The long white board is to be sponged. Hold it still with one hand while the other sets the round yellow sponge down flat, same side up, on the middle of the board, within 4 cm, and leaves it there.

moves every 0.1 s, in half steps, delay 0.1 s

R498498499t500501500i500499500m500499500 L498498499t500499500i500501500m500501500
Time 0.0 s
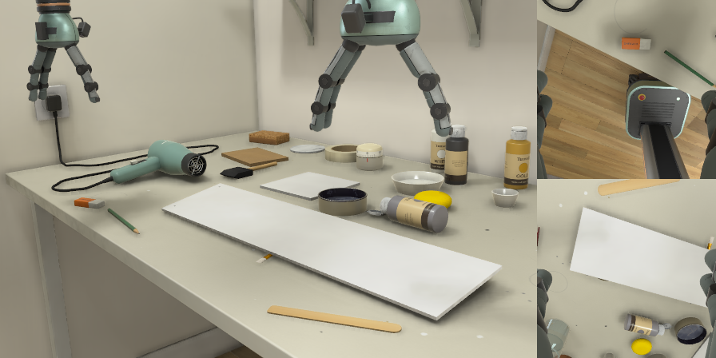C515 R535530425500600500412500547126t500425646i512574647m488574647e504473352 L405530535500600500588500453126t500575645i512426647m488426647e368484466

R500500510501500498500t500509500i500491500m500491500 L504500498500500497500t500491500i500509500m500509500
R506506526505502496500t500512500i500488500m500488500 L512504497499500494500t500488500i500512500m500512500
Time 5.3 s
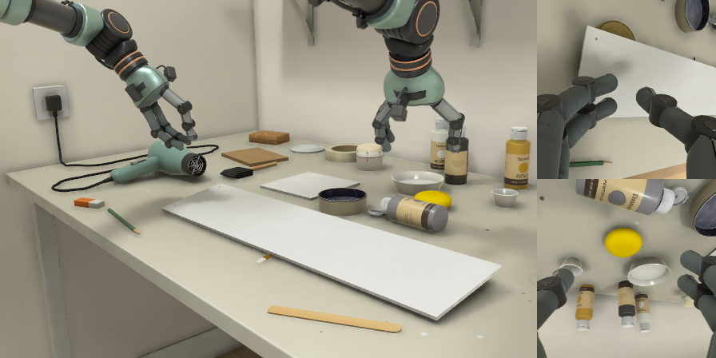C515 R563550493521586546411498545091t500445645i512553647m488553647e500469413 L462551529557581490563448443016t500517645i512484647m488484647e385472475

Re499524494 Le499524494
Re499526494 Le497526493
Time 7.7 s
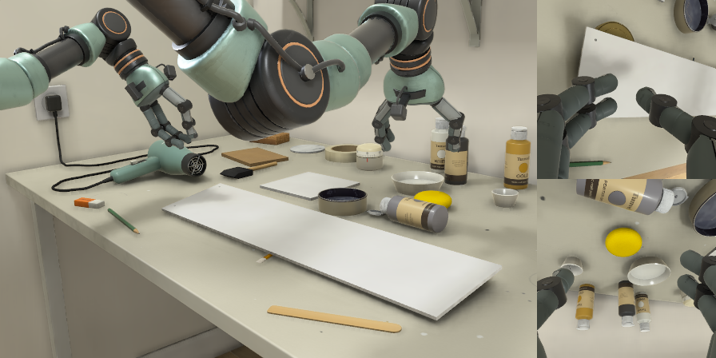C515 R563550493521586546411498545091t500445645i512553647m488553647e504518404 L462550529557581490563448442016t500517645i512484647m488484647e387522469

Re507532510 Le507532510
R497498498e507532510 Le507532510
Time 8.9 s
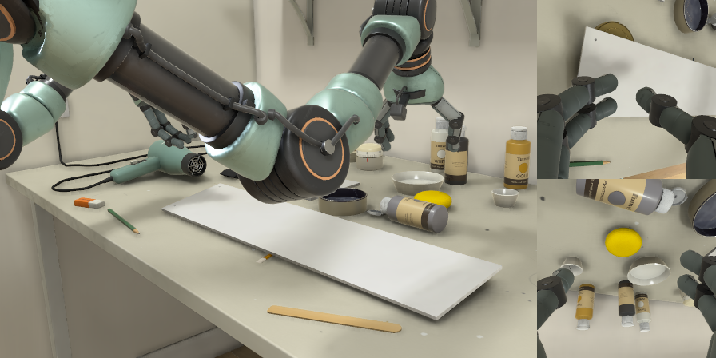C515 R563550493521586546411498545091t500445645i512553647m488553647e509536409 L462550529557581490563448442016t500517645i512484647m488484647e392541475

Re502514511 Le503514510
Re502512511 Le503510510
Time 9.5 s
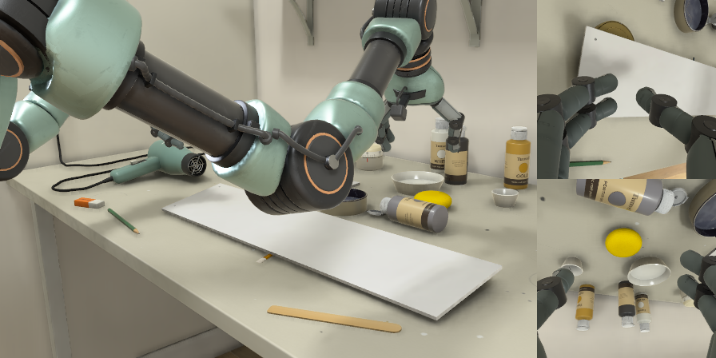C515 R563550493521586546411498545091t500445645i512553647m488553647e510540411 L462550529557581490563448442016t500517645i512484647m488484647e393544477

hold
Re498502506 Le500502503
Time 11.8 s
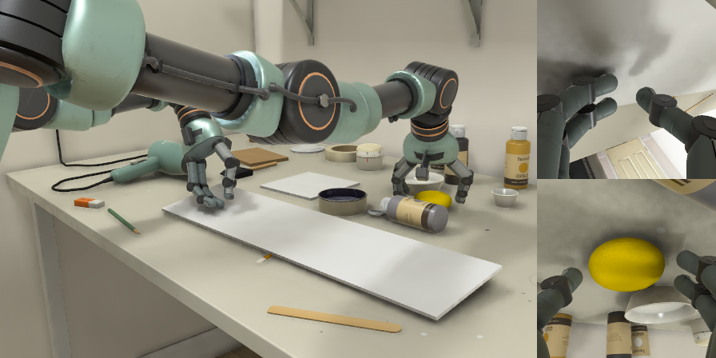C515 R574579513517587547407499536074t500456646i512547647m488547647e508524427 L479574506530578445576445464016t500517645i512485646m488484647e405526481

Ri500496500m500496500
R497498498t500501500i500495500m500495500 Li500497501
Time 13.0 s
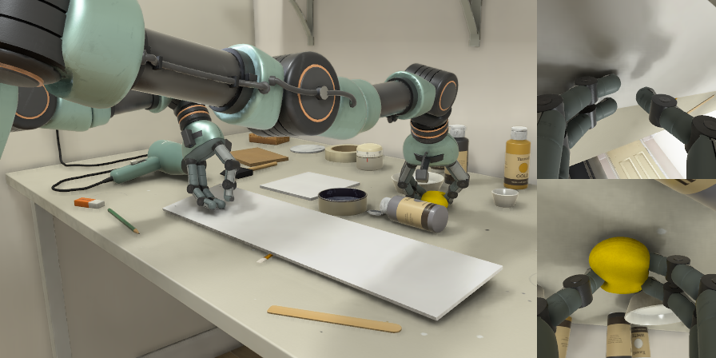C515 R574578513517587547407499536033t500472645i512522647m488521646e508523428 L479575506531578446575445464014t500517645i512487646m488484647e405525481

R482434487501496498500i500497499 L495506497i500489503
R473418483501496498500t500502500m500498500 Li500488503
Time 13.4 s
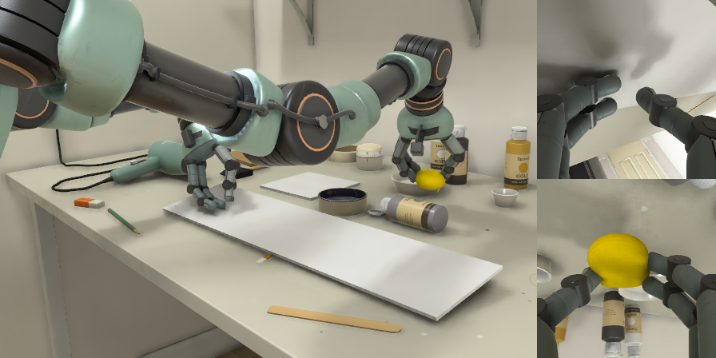C515 R569563509517586548406500533036t500469646i512523647m488521647e508532423 L479575506531578446575445464014t500517645i512487645m488484647e405525481

R433456457502488497500 Li500486504
R420474450503486495500 Li500485504
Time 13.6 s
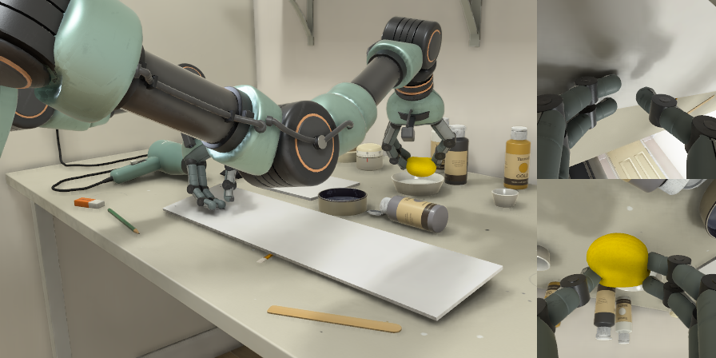C515 R562558505517585549405501530036t500469646i512524647m488522647e507538418 L479575506531578446575445464014t500517645i512487645m488484647e405525481

R409488442502484494500i500497499
R405496440502484494500 Li500484505
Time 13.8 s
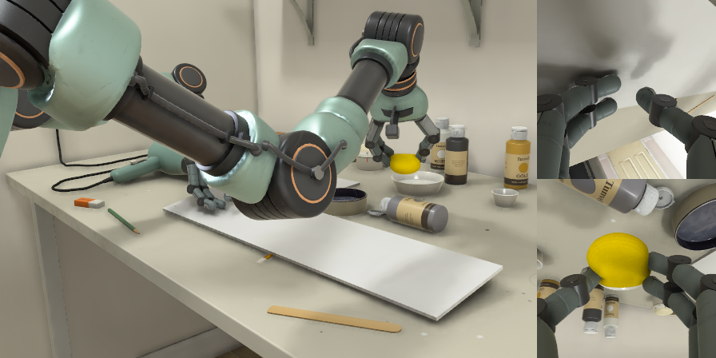C515 R556557501516584551403503526037t500469646i512524647m488522647e506543415 L479575506531578446575445464014t500517645i512487645m488484647e405525481

R404500439503482495500 Li500484505
R402500438503482495500 Li500483505
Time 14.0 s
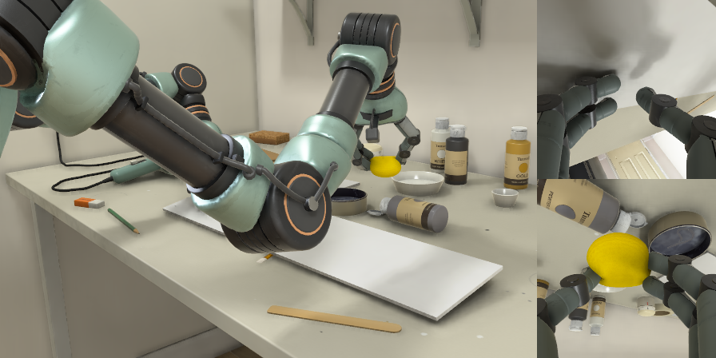C515 R543557493515583553402506519037t500469646i512524647m488522647e503553404 L479575506531578446575445464015t500517645i512487646m488484647e405525481

R402504438503482495500
R403510440503484495500 Li500483504
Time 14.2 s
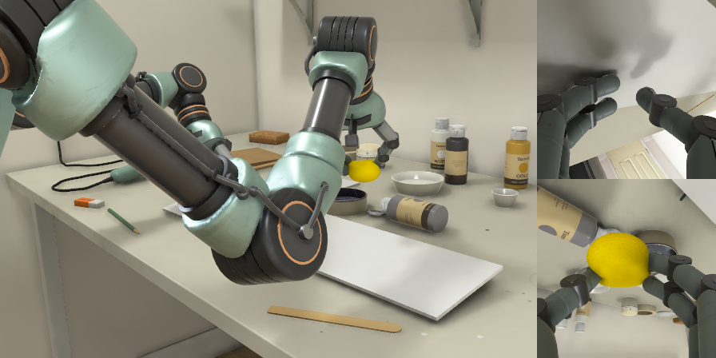C515 R533557486514582555401508513037t500469646i512524647m488522647e501558397 L479575506531578446575445464015t500517645i512486646m488484647e405525481

R415518447502486497500 Li500482504
R427526455501488498500
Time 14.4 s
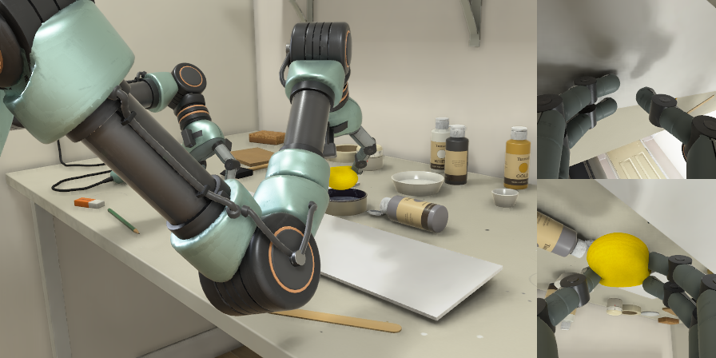C515 R524559481512581557401509508037t500469646i512524647m488522647e498562390 L479575506531578446575445464015t500517645i512486646m488484647e405525481

R441534465501492498500 Li500481504
R450540470501494498500
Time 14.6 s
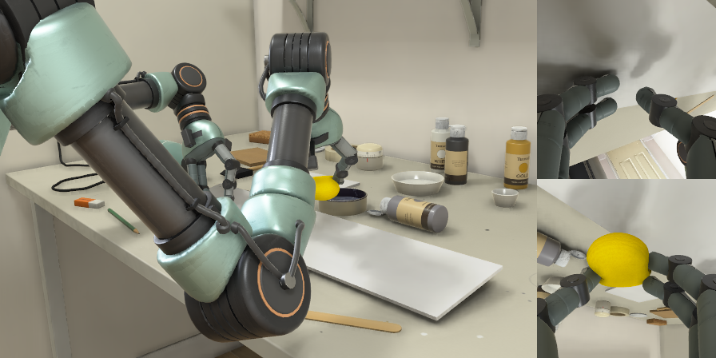C515 R518562477511581557401510505037t500469646i512524647m488522647e495565384 L479575506531578446575445464015t500517645i512486646m488484647e405525481

R457540474
R463536479500496500500 Li500481504
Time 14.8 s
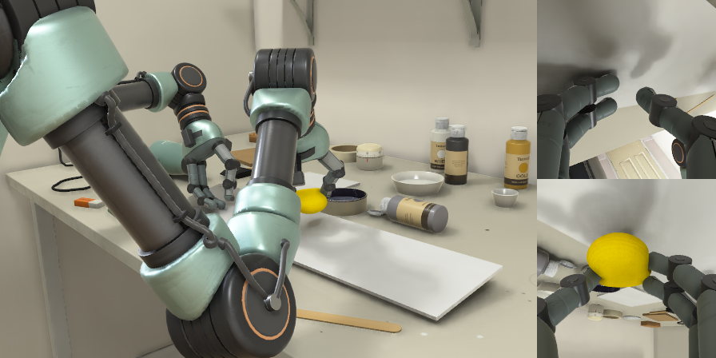C515 R513567474511581558401511504037t500469646i512524647m488522647e491568379 L479575506531578446575445464015t500517645i512486646m488484647e405525481

R475524487 Li500480505
hold
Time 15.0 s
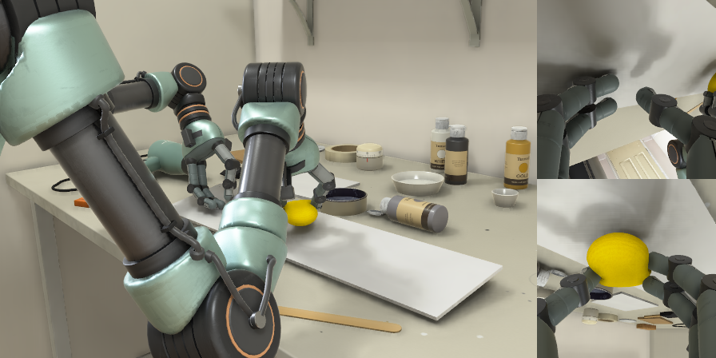C515 R510570472510581558401511503037t500469646i512524647m488522647e488569376 L479575506531578446575445464015t500517645i512485646m488484647e405525481

R498502499
hold
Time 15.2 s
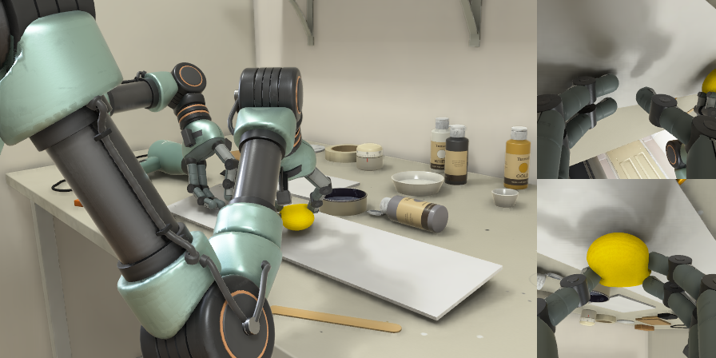C515 R510570472510581558401511503037t500469646i512524647m488522647e488569376 L479575506531578446575445464015t500517645i512485646m488484647e405525482

Li500480504
hold
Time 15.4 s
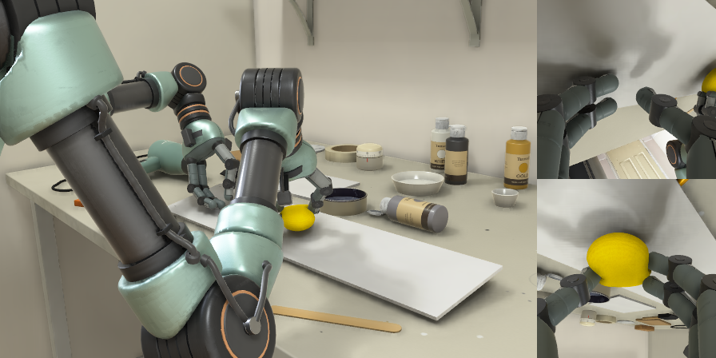C515 R510570472510581558401510503037t500469646i512524647m488522647e488569376 L479575506531578446575445464015t500517645i512485646m488484647e405525482

R497502500 Li500479504
R497506500
R494510501
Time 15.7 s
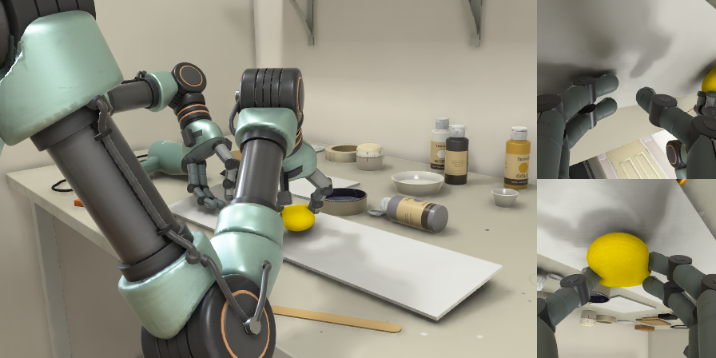C515 R510571472510581558401510503037t500469646i512524647m488522647e488569376 L479575506531578446575445464015t500517645i512485646m488484647e405525482

R494512501
R494510501t500500499i500501500m500503500 L494510498
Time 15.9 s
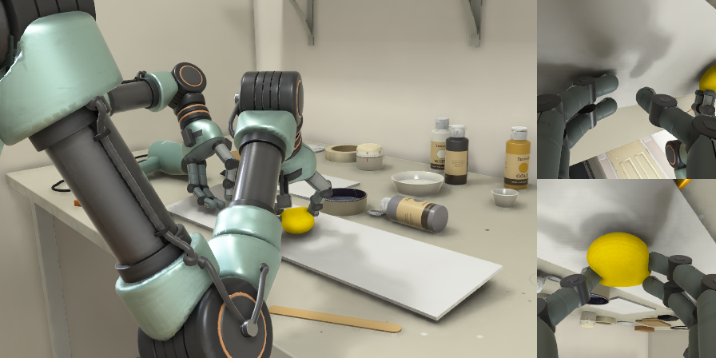C515 R510572472510581558401510503037t500469646i512524647m488522647e487570376 L479575506531578446575445464015t500517645i512485646m488484647e405525482

Rt500490500i500513501m500515501
Rt500481500i500525500m500527500 Li500478504
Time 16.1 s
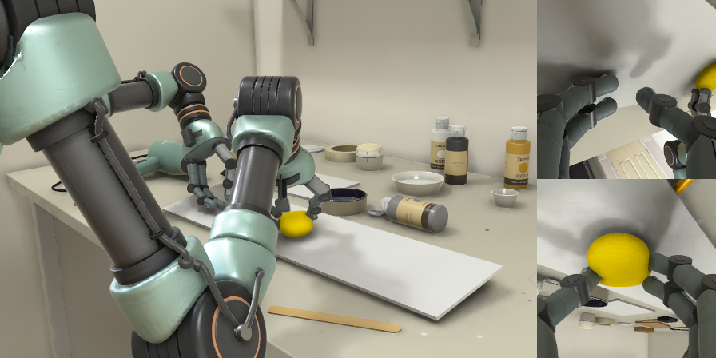C515 R509573472510581558401510503040t500467646i512526647m488524647e486570375 L479575506531578446575445464015t500517645i512485646m488484647e405525482

Rt500481499i500525499m500527499
Rt500485499i500519498
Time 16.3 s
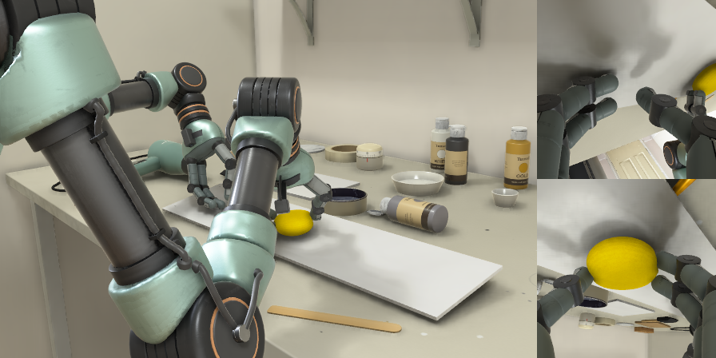C515 R509573472510581558401510503058t500459646i512535648m488534648e486570375 L479575506531578446575445464015t500517645i512485646m488484647e405525482

Rt500493499i500509499
hold
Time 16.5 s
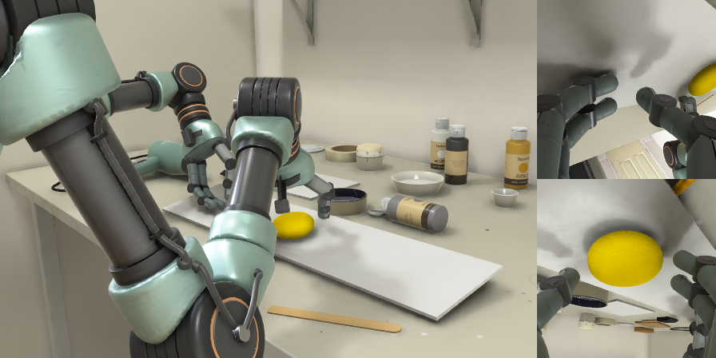C515 R509573472510581558401510503084t500448646i512550647m488550647e486570375 L479574506531578446575445464016t500517645i512485646m488484647e405525482

Li500478504
hold
hold
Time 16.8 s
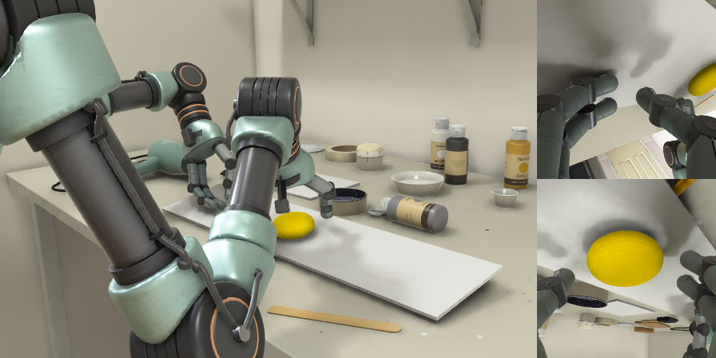C515 R510573472510581558401510503090t500446645i512553647m488553646e486570375 L480574506531578446575445464016t500517645i512485647m488484647e405525482

hold
Li500477504
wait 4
R500500503
hold
R500500503
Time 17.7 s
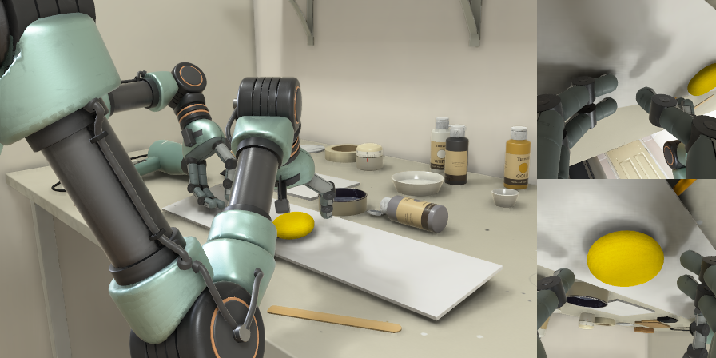C515 R510573472510581558401510503090t500446645i512553647m488553646e486570376 L480574506531578446575445464016t500517645i512484647m488484647e405525482

hold
hold
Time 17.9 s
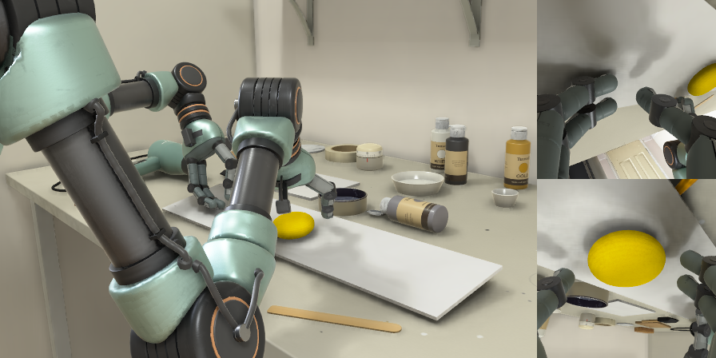C515 R510573473510581558401510503090t500446645i512553647m488553646e486570376 L480574506531578446575445464016t500517645i512484647m488484647e405525482

hold
R498484499
R497468498 L494508498
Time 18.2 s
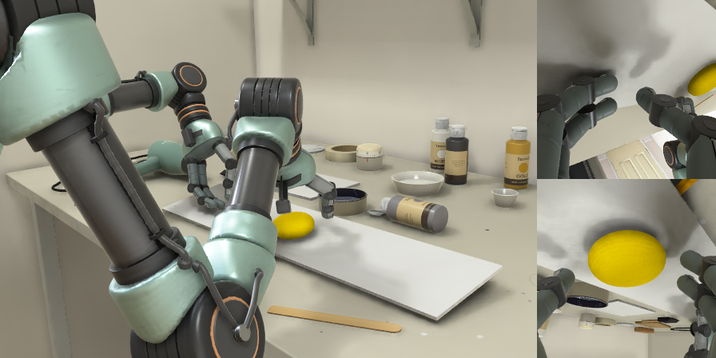C515 R510573472510581558401510503090t500446645i512553647m488553646e486570376 L480574506531578446575445463016t500517645i512484647m488484647e405525482

R493452490 L494498498i500477504
R487442481t500497500i500503500m500503500 L491486499
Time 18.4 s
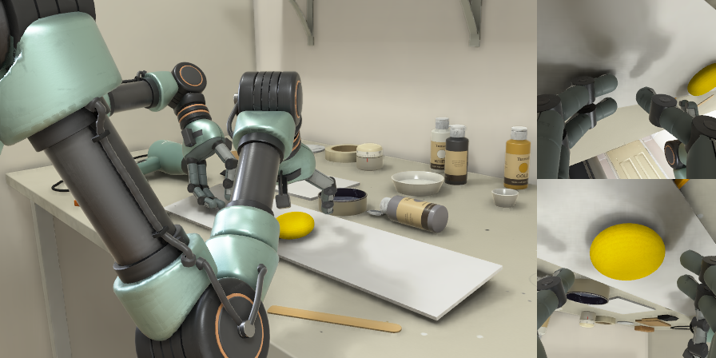C515 R510570472510581558401510503090t500446645i512553647m488553646e487570377 L480574506531578446575445464016t500517645i512484647m488484647e405525482

R481432472t500492500i500508500m500508500 L489476502497500500500
R477426467 L486466502494500498500t500505500i500481501m500495500
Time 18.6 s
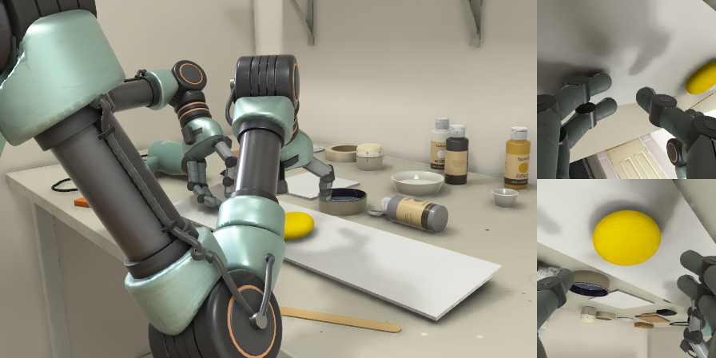C515 R509565471510581558401510503091t500445645i512554647m488553647e491568377 L479573506531578446575445464020t500517645i512476649m488484647e405525481

R480436469t500495500 L480452508487500493500t500513500i500480498m500487500
R486452475 L472444512481500489500t500521500i500492496m500479500
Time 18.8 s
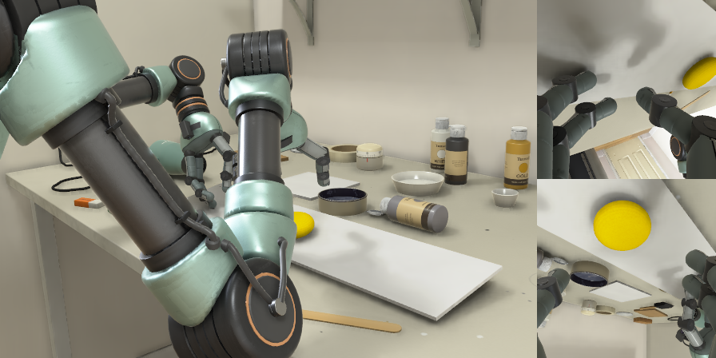C515 R506555466510581558401511503103t500439645i512560647m488560647e498564377 L478569507531576444575444465031t500519645i512461650m488482647e404525482

R490472486 L464438516478500487500t500525500i500493497m500474500
L463440518476502485500t500520500m500479500
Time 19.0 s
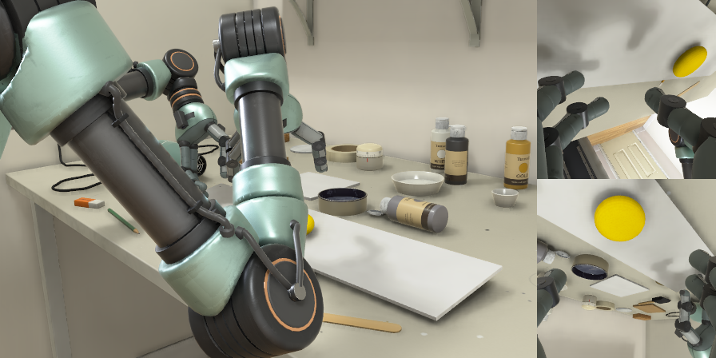C515 R505551464510581558401511503105t500438645i512561647m488560647e501562376 L475563508535571438573438470053t500532646i512455648m488470647e401525485

L471452514481502489500
L480466508486500492500t500506500i500499500
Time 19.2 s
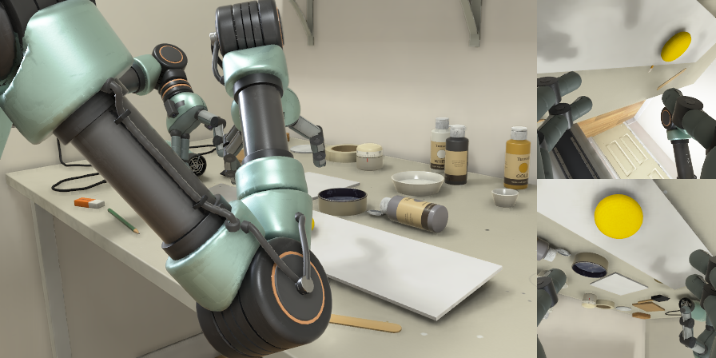C515 R505551464510581558401510503105t500438645i512561647m488560647e501562377 L472557510538564433569432475074t500545646i512453647m488456647e399523488

L487482501492500497500
hold
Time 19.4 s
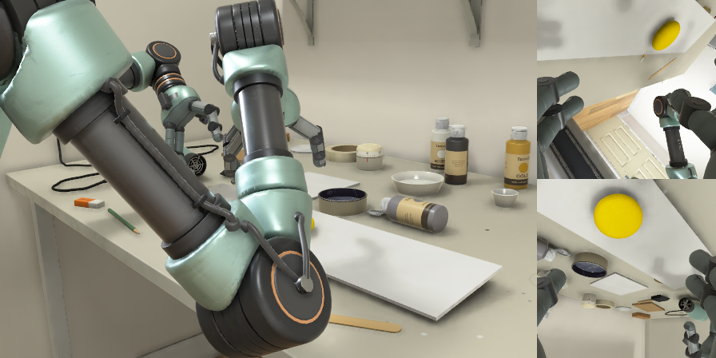C515 R505551464510581558401510503105t500438645i512561647m488560647e501562377 L470554511539560430568430478078t500548646i512452647m488454647e398523489

Lm500499500
hold
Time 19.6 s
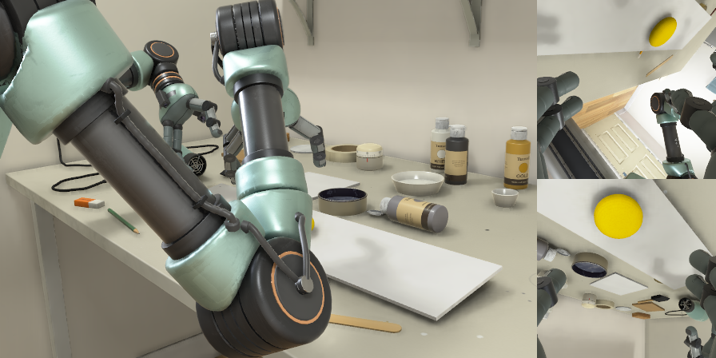C515 R505551464510581558401510503105t500438645i512561647m488560647e501562377 L470553511539560430568430478079t500549646i512452647m488453647e398523489

hold
hold
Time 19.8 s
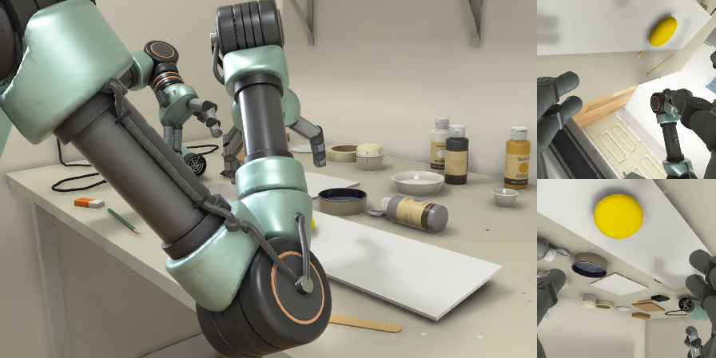C515 R505551464510581558401510503105t500438645i512561647m488560647e501562377 L470554511539560430568430478079t500549646i512452647m488453647e398522489

hold
hold
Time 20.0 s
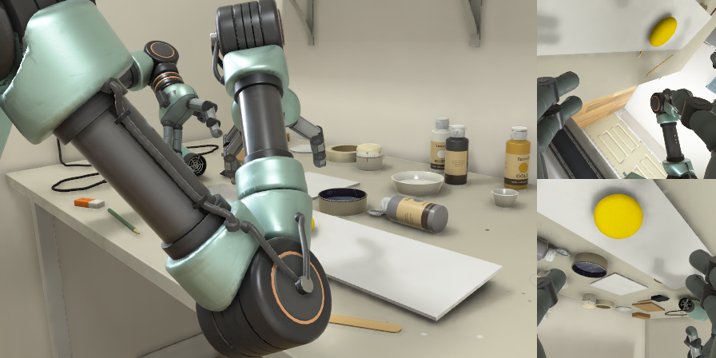C515 R505551464510581558401510503105t500438645i512561647m488560647e501562377 L470554511539560430568430478079t500549646i512452647m488453647e398522489

hold
hold
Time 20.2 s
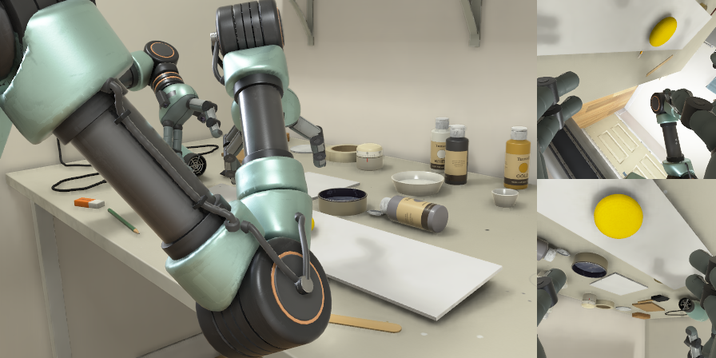C515 R505551464510581558401510503105t500438645i512561647m488560647e501562377 L470554511539560430568430478079t500549646i512452647m488453647e398522489

hold
hold
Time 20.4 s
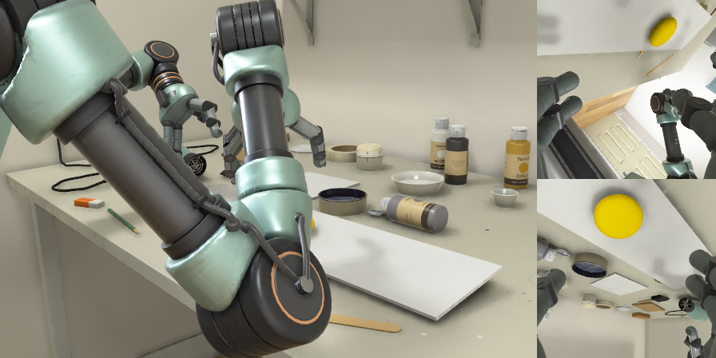C515 R505551464510581558401510503105t500438645i512561647m488560647e501562377 L470554511539560430568430478079t500549646i512452647m488453647e398522489

done
